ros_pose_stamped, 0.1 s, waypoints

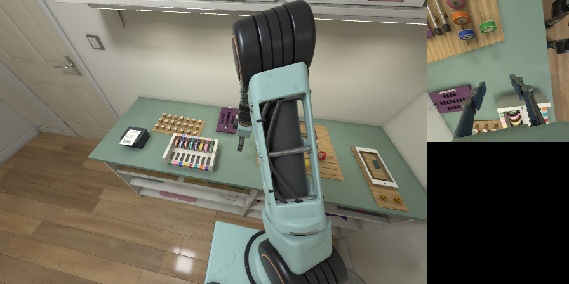R 516 114 940, 16 0 -99, -99 0 -16, 66. Base. Camera -6 150 1564, 62 13 -78, 20 -98 0
pose: {position: {x: 0.5163, y: 0.1140, z: 0.9397}, orientation: {x: -0.705, y: 0.705, z: -0.054, w: 0.056}}
gripper: {position: 0.0660}
base: {forward: 0.0000, left: 0.0000, turn_left: 0.000}

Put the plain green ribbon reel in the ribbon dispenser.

pose: {position: {x: 0.5203, y: 0.0607, z: 0.9357}, orientation: {x: -0.703, y: 0.709, z: -0.032, w: 0.029}}
base: {forward: 0.0002, left: 0.0001, turn_left: 0.000}
